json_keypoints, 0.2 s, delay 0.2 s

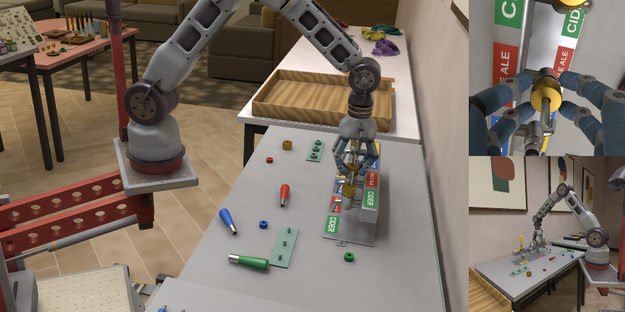R 781 -318 128, 1 0 -100, -93 37 -1, 27, tips 19 -22 147, 18 21 147, -18 21 147, -18 -21 146. Base. Camera 130 -1254 700, 29 85 -45, 95 -31 2
{"arm": {"points": [779.3, -317.8, 247.7, 802.3, -327.0, 128.0, 758.9, -309.5, 127.4], "thumb": [19.0, -22.1, 146.6], "index": [18.4, 20.6, 146.5], "middle": [-18.4, 20.7, 146.6], "ring": [-18.4, -21.0, 146.3]}, "base": [0.0, 0.0, 0.000]}

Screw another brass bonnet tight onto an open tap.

{"arm": {"points": [779.3, -318.1, 248.6, 804.4, -322.6, 128.9, 756.9, -314.0, 128.4], "thumb": [18.4, -22.7, 147.2], "index": [18.4, 21.6, 146.8], "middle": [-18.4, 22.1, 146.8], "ring": [-18.4, -22.0, 146.3]}}
